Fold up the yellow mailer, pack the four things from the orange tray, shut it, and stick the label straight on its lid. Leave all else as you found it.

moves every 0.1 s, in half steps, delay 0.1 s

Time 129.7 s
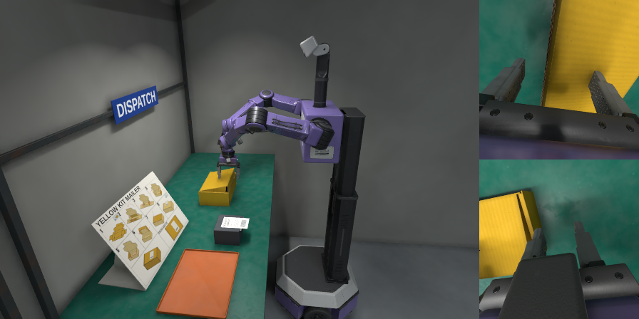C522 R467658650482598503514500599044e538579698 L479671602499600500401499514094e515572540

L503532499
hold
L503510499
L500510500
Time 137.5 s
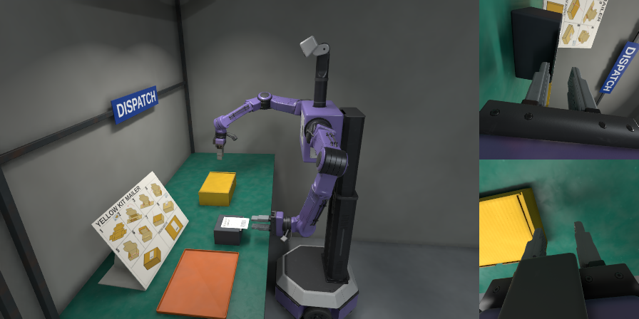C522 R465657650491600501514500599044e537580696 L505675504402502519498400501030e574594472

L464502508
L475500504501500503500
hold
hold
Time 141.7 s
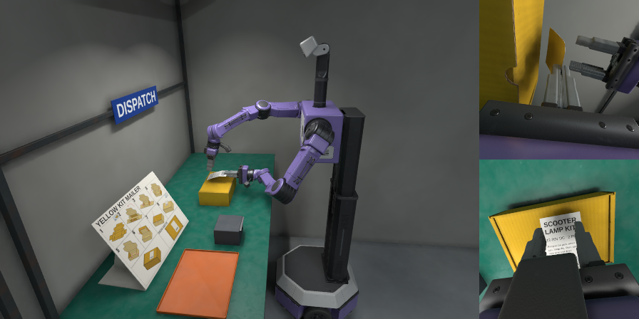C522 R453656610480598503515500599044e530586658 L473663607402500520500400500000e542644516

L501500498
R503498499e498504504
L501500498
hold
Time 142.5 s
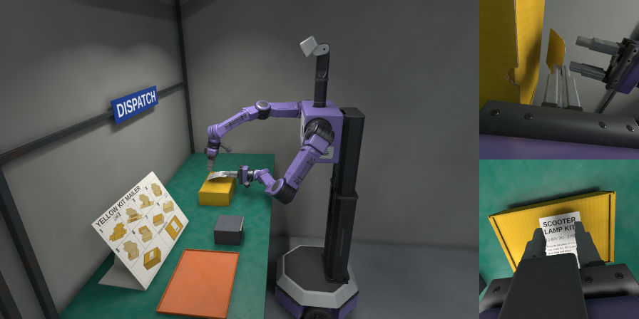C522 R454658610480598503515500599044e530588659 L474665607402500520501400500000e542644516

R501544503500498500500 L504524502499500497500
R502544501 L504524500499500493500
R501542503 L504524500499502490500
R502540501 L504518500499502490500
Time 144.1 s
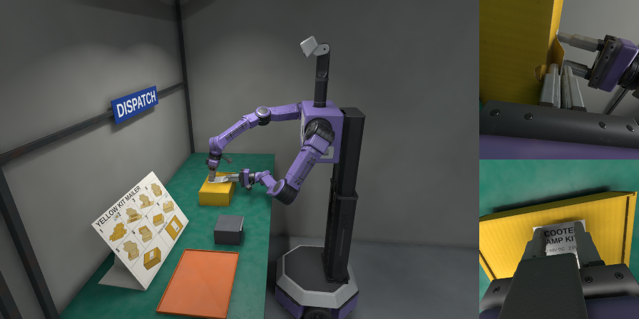C522 R454673611479598503514500599044e530595656 L476670607402505520495400501007e544645516

R500506500 L558496482
R504498500e499500511 L560496448500498500500
R510490499 L549494415498496499500
R528490495 L534494391499494497500
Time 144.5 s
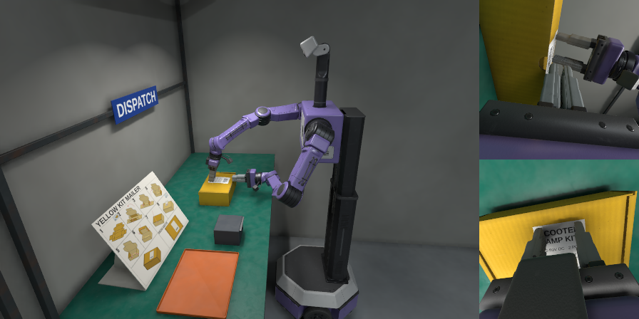C522 R454673611480598503514500599044e530595657 L485669602402506520494400501007e548646512

R544494494 L527494385498494495500
R541508495 L514492382499494493500
R523516499 L503494381499494490500
R504516500 L495494379498494487500
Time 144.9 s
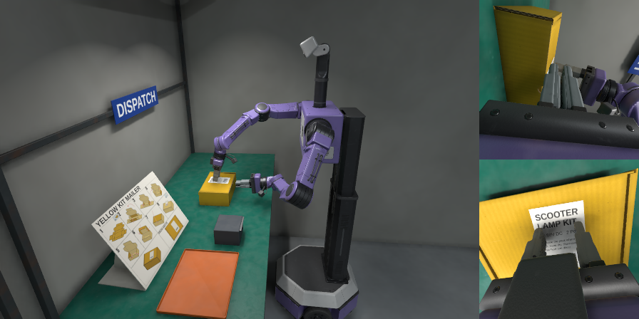C522 R461673610479598503514500599044e529591662 L489668581402510517490400502007e554637495

R500508500 L494496385498494487500
R503498499 L496496420499496490500
R510490499
R527490496e499482518
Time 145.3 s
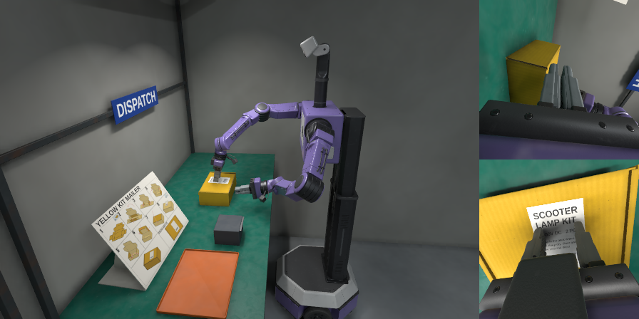C522 R462673609480598503514500599044e529590663 L488667563403518514483402503007e560621482

R543494496e500478525
R539508496
R522518498
R505516498
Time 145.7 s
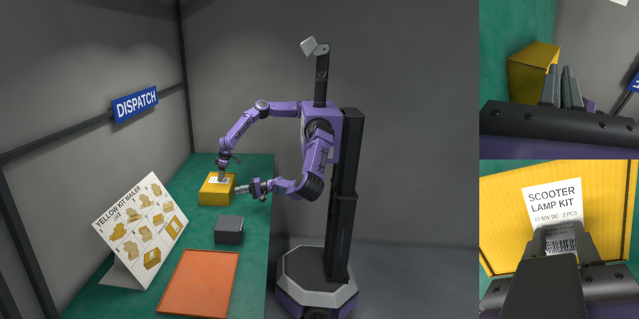C522 R468673609479598503514500599044e529587666 L488667563402517514483402503007e560621482

L498502499
R505498498
R511492497
R530490496
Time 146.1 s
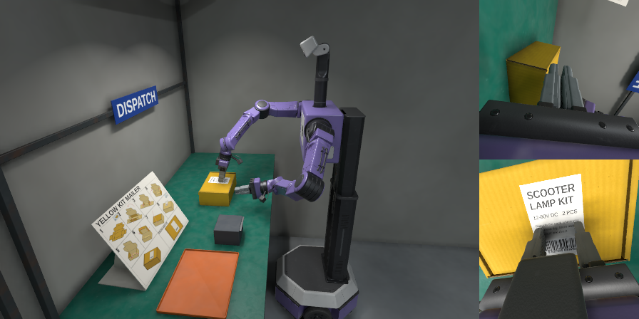C522 R468674609480598503514500599044e529587666 L488667563402517514483402503007e560621482

R547494494
R541506495e502486513
R522516498e498508504
R504516500
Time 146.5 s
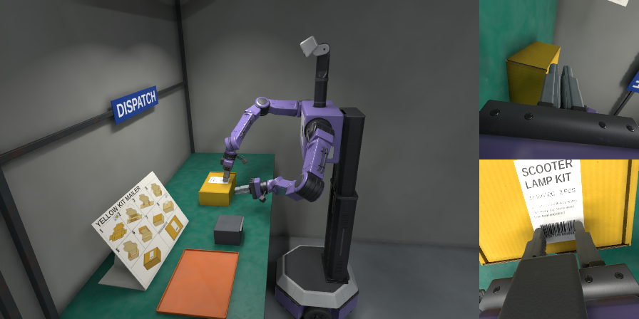C522 R475674608479598503514500599044e530584668 L489667563402517514483402503007e560621482

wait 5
L497500501
hold
hold
hold
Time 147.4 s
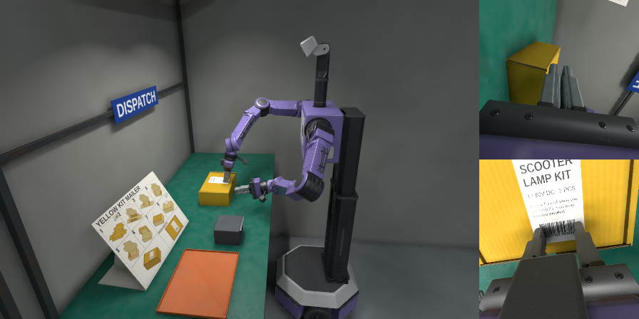C522 R475674608479598503514500599044e530585668 L488667563402517514483402503007e560621482

R497478501 L497494489500500500537
R493446501 L493488476
R478406502e508456511 L491482466
R470386504e508454507 L492482464
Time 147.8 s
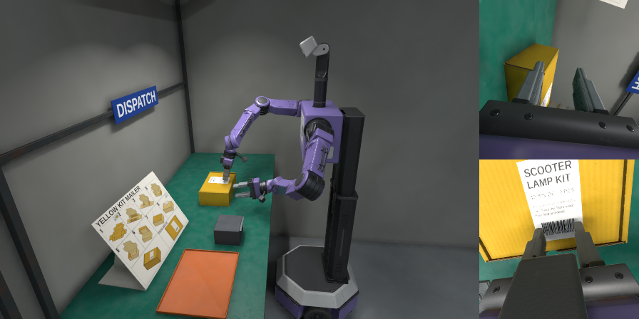C522 R474668608480598503514500599044e530582669 L487666560402517514483402503044e560619481

R460378506e508460502 L494480465
R462384507e507462495 L493482467
R473422504 L495488477
R487462502
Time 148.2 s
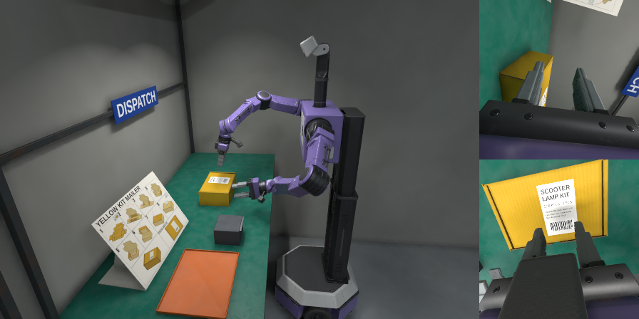C522 R467645609480598503514500599044e532573669 L486663553402517514483402503044e563611477

L499498497
hold
hold
hold
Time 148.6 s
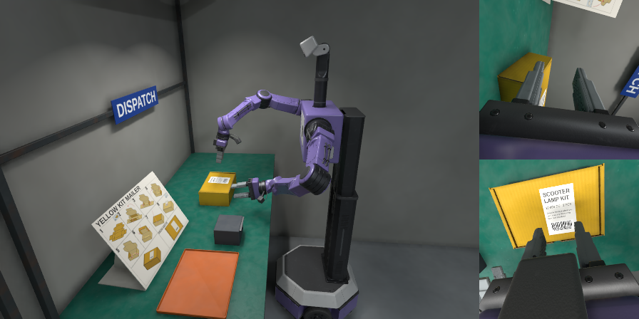C522 R467645609480598503514500599044e532573669 L486662553402517514483402503044e563611477

hold
hold
hold
R500500500
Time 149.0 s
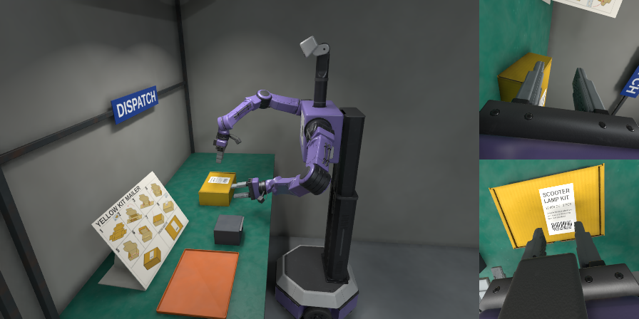C522 R467645609480598503514500599044e532573669 L486662553402517514483402503044e563611477

hold
hold
hold
hold
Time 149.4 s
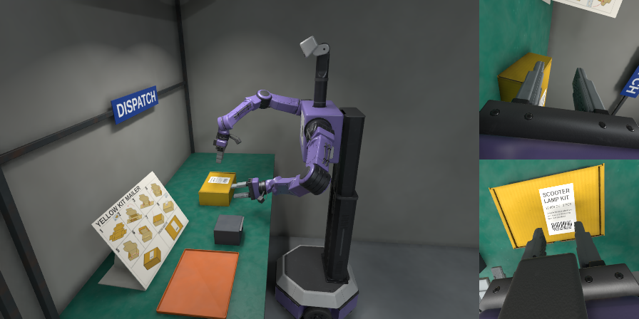C522 R467645609480598503514500599044e532573669 L486662553402517514483402503044e563611477

done
